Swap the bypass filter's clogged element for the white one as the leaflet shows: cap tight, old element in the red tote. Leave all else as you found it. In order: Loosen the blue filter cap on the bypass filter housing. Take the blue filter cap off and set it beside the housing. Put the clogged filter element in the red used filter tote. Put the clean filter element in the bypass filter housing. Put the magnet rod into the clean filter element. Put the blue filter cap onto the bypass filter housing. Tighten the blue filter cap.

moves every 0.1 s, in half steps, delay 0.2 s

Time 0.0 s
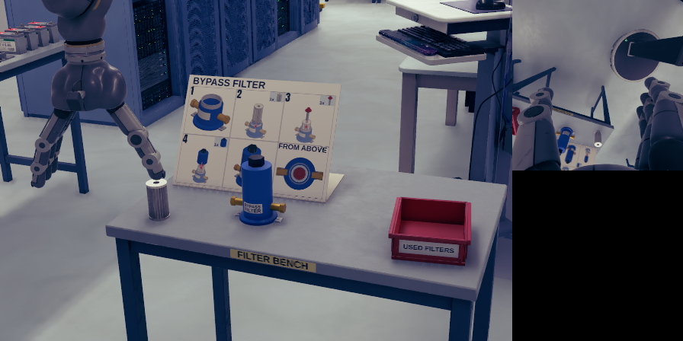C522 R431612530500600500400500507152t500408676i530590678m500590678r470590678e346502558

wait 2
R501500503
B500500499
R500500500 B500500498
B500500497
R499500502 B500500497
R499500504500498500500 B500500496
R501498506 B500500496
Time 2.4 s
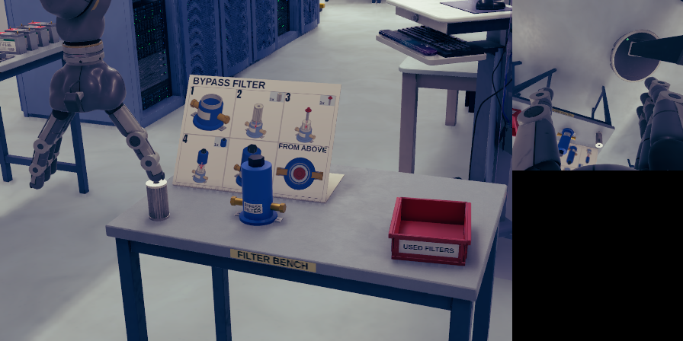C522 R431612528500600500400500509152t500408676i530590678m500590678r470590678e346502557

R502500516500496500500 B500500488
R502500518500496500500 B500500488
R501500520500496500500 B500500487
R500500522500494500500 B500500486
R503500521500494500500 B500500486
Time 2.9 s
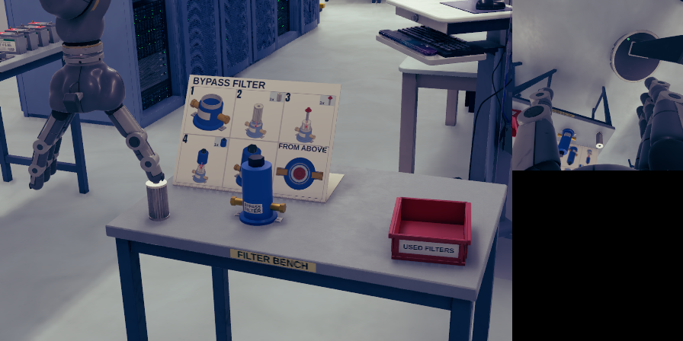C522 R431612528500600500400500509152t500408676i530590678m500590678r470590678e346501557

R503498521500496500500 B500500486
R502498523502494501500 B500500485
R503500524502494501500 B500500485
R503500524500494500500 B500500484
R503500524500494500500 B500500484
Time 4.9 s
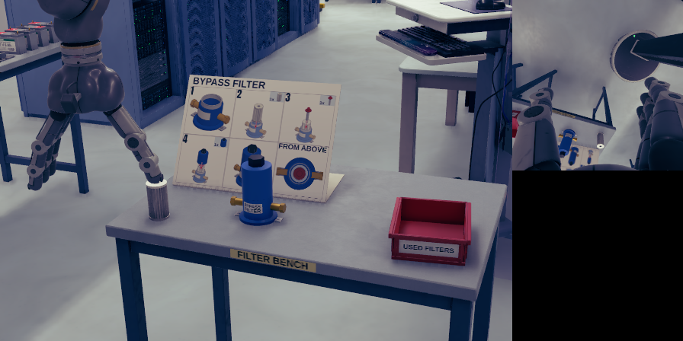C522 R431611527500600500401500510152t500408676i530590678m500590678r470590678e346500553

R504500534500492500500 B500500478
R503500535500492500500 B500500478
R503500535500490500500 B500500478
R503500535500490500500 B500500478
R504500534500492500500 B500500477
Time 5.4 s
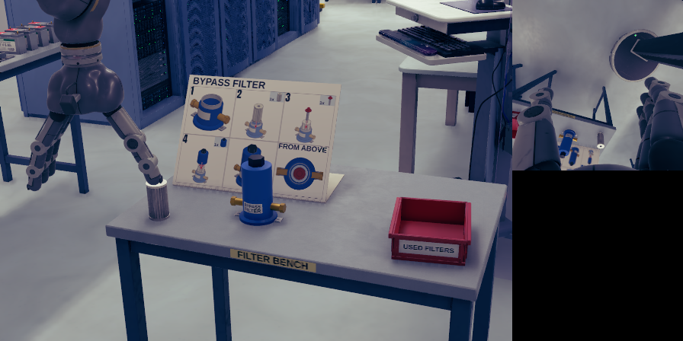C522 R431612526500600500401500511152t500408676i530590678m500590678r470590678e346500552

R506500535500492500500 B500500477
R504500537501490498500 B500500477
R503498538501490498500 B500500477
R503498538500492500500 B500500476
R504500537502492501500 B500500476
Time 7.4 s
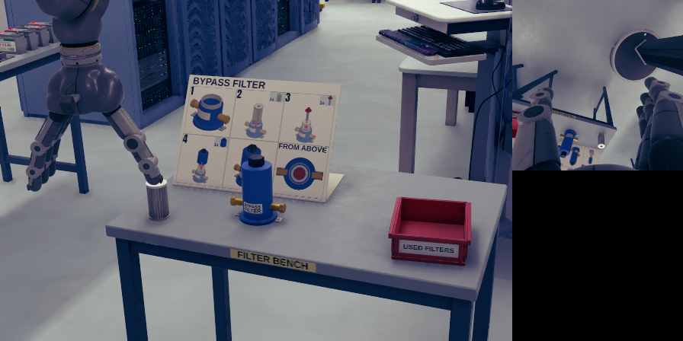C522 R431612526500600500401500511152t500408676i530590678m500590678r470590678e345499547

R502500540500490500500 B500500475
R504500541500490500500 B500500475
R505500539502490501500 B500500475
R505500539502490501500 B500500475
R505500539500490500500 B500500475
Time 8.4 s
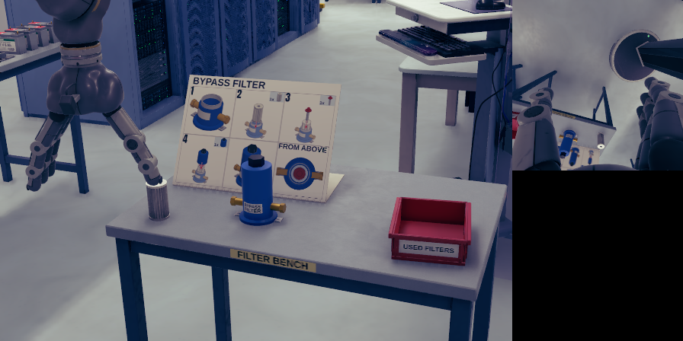C522 R431612526500600500401500511152t500408676i530590678m500590678r470590678e345499545

R504500541500490500500 B500500475
R505502539502490501500 B500500476
R505502539502490501500 B500500476
R503500538500490500500 B500500476
R502498540500490500500 B500500476
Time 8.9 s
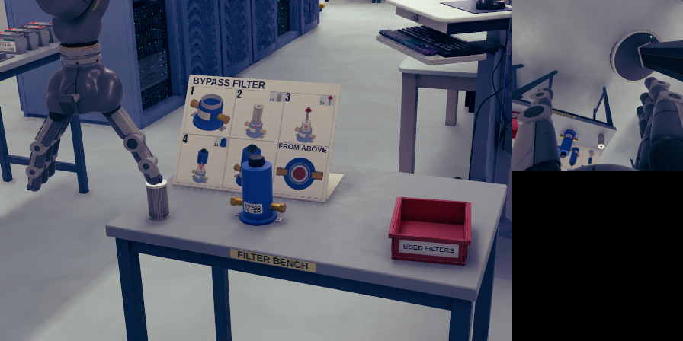C522 R431612526500600500401500511152t500408676i530590678m500590678r470590678e344499544

R503500538500490500500 B500500476
R506500538500490500500 B500500476
R505500539500490500500 B500500477
R503500538500490500500 B500500477
R503500538500490500500 B500500477
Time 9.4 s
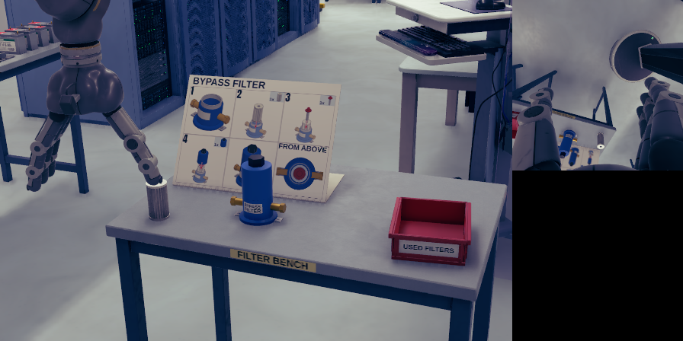C522 R431612526500600500401500511152t500408676i530590678m500590678r470590678e344499543

R504500537503492499500 B500500477
R504500537503492499500 B500500478
R504500537500490500500 B500500478
R504500537500490500500 B500500478
R503500535500492500500 B500500478
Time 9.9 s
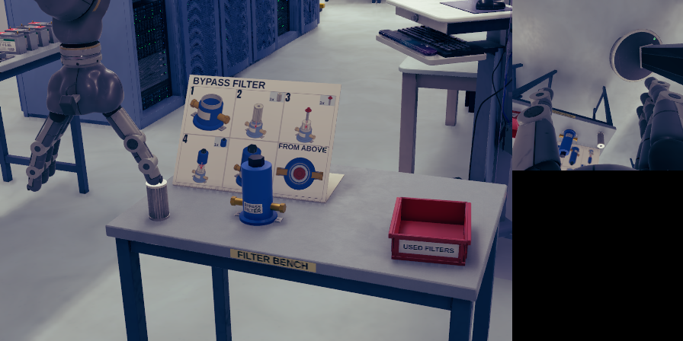C522 R431612526500600500401500510152t500408676i530590678m500590678r470590678e344498541

R504498534500492500500 B500500478
R504498534500492500500 B500500479
R503500535500492500500 B500500479
R503500535500490500500 B500500479
R504500534500490500500 B500500480
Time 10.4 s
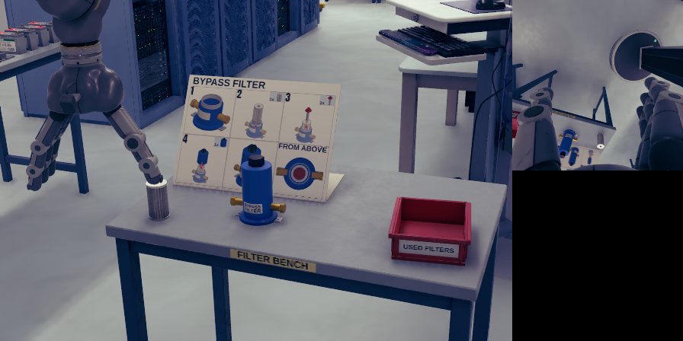C522 R431612526500600500401500511152t500408676i530590678m500590678r470590678e344498540

R505500532502492501500 B500500480
R504500534503492499500 B500500480
R504500534501492498500 B500500481
R503500531500492500500 B500500481
R503500531500492500500 B500500481
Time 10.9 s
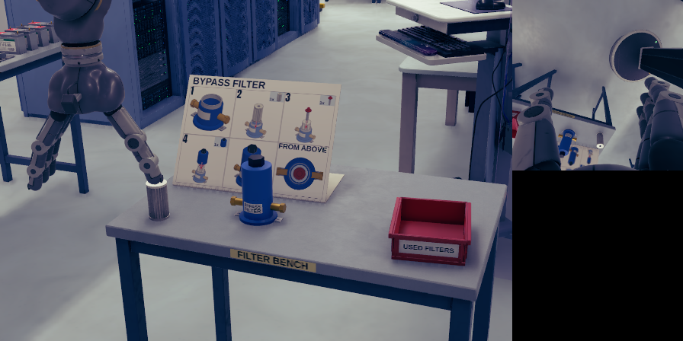C522 R431612527500600500400500510152t500408676i530590678m500590678r470590678e343498539

R503500528500494500500 B500500482
R502500530500494500500 B500500483
R503500531500492500500 B500500483
R504500529500492500500 B500500483
R502500526500494500500 B500500483
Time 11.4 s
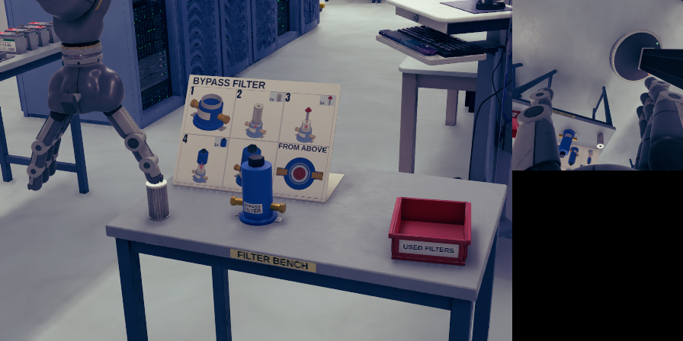C522 R431612527500600500400500510152t500408676i530590678m500590678r470590678e343498538

R502500526500494500500 B500500483
R503498528502492501500 B500500484
R503500528502492501500 B500500485
R502500526501494498500 B500500485
R502500523501494498500 B500500485
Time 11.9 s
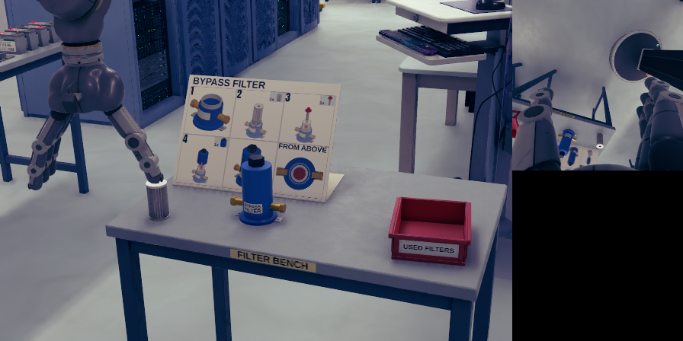C522 R431612528499600500400500509152t500408676i530590678m500590678r470590678e344498537

R502500523500494500500 B500500486
R503500524500494500500 B500500487
R503500524500494500500 B500500487
R502500523500494500500 B500500487
R501500520500496500500 B500500488
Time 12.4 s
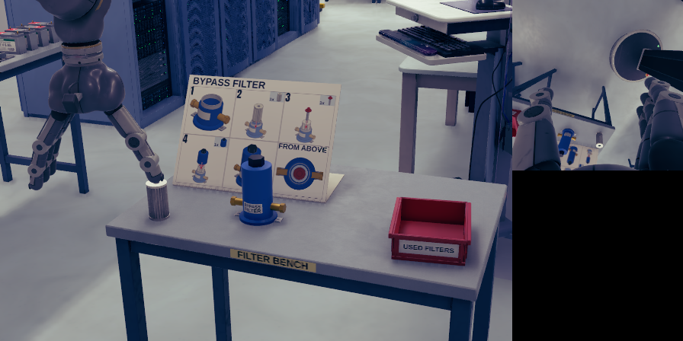C522 R431612528500600500400500509152t500408676i530590678m500590678r470590678e343498537

R502500518500496500500 B500500488
R503500521500494500500 B500500488
R503500521 B500500489
R502500518500496500500 B500500490
R501498517500496500500 B500500490
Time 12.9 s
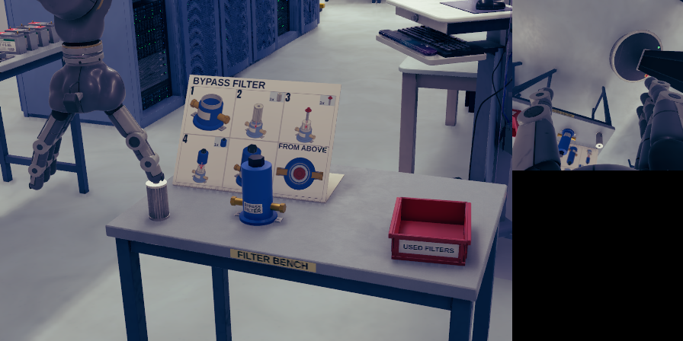C522 R431612528500600500400500509152t500408676i530590678m500590678r470590678e343498536

R502498516500496500500 B500500491
R502500516502496501500 B500500492
R502500516502496501500 B500500492
R501500513500496500500 B500500492
R501500513 B500500492
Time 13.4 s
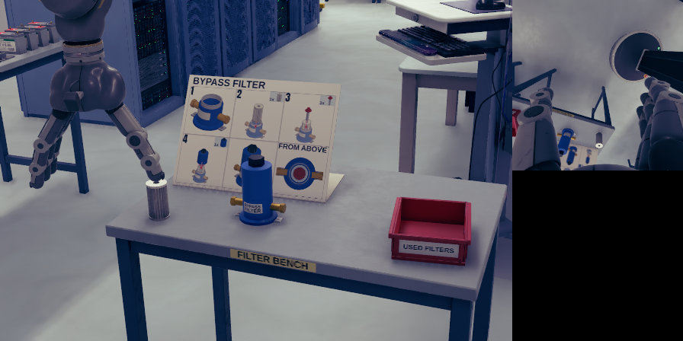C522 R431612529500600500400500508152t500408676i530590678m500590678r470590678e343498536

R501500513501496498500 B500500493
R501500513 B500500494
R499500512500498500500 B500500494
R501500510500498500500 B500500495
R502500508500498500500 B500500496
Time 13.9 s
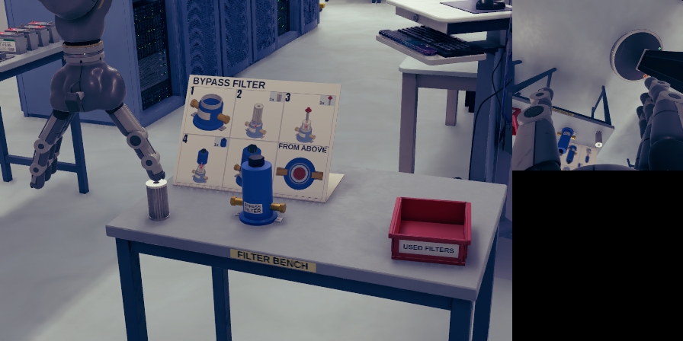C522 R431612529500600500400500508152t500408676i530590678m500590678r470590678e343498535

R502500508500498500500 B500500496
R500500507500498500500 B500500496
R501500506500498500500 B500500497
R501500506500498500500 B500500497
R501500506
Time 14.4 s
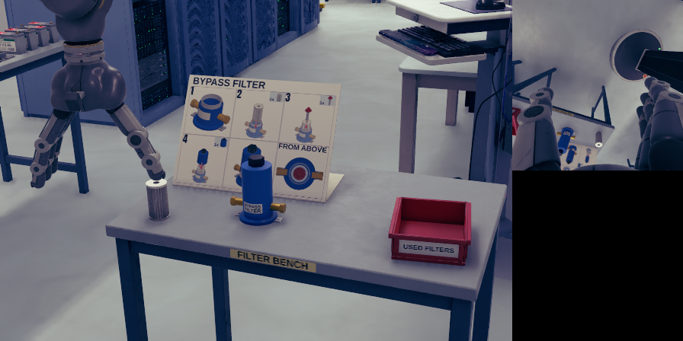C522 R431612530500600500400500508152t500408676i530590678m500590678r470590678e343498535

R499500504500498500500
R499500504 B500500499
hold
R501500503
hold
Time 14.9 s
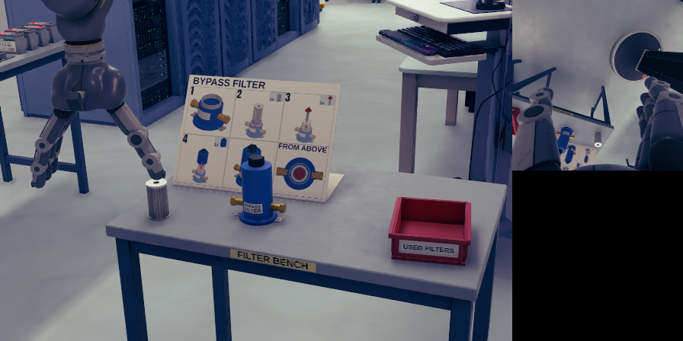C522 R431612530500600500400500507152t500408676i530590678m500590678r470590678e343498535

hold
hold
B502500502
B508500509
B517500518
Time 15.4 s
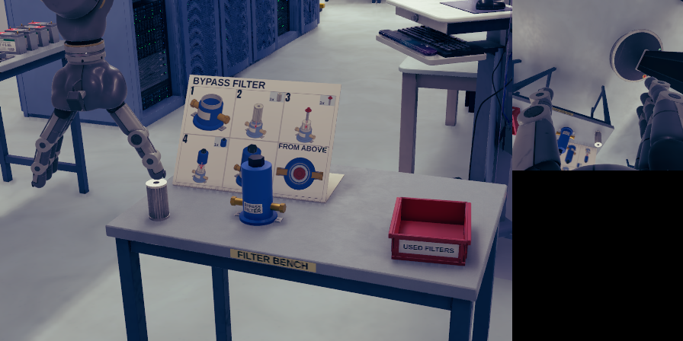C522 R432612531500600500400500507152t500408676i530590678m500590678r470590678e343498535

B526501528
R504502501 B534501537
B541502544
R502500501 B548502552
B554503558
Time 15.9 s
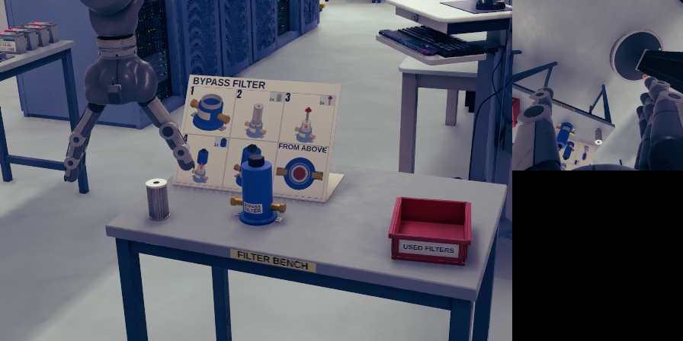C522 R447612541500600500400500495152t500408676i530590678m500590678r470590678e359498534

B559503564
B563504567
B566504571
R501500503 B568505572
B568505573
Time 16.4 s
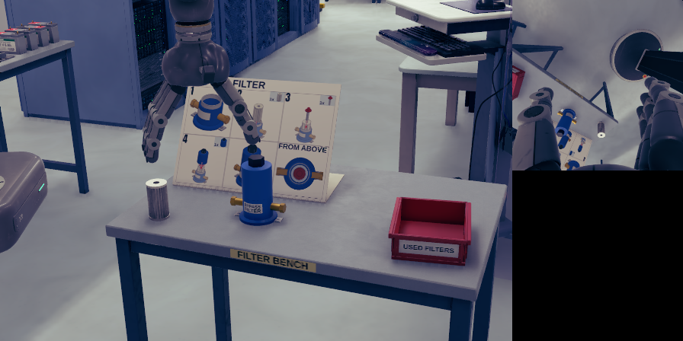C522 R476612567500600500405500470152t500408676i530590678m500590678r470590678e392498539

B567505571
B565504569
B563504566
B559504563
B553503557
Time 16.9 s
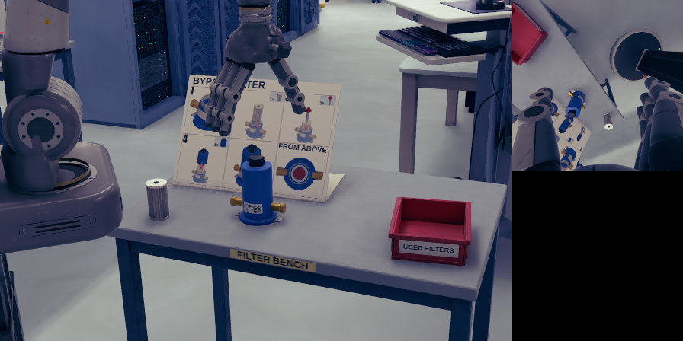C522 R499612604500600500416500445152t500408676i530590678m500590678r470590678e426498554

B547503549
B540502543
R499500497 B532502534
B524501525
B516501515
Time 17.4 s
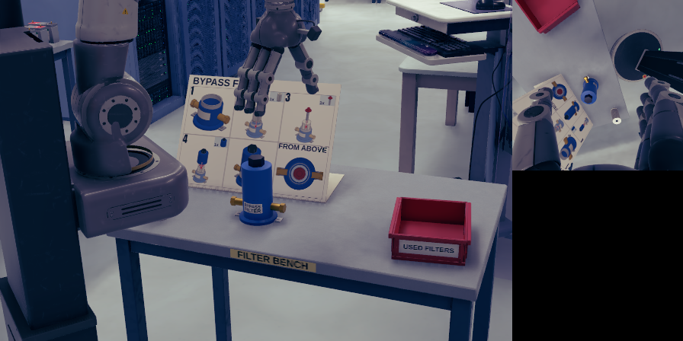C522 R509612632500600500428500430152t500408676i530590678m500590678r470590678e446498568

R499498497 B507501508
hold
hold
hold
hold
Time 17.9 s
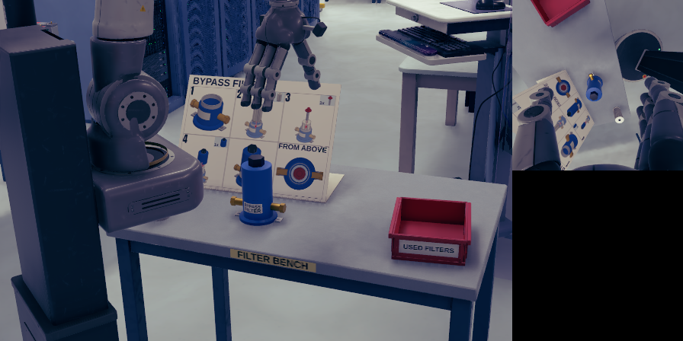C522 R510612635500600500430500429152t500408676i530590678m500590678r470590678e449498571

hold
hold
hold
hold
R498504503500498500500t500502500i500498500m500498500r500498500 B500500500
